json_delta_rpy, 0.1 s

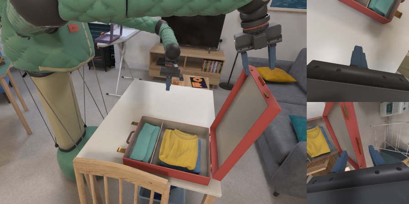R 1032 -352 461, 40 -1 -91, 91 -1 40, 57. L 713 -56 171, 0 -31 -95, -99 -16 5, 0. Base. Camera 816 -924 668, -17 81 -57, 97 23 3

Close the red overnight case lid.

{"right": {"position": {"x": 2.7, "y": -0.1, "z": -6.9}}}
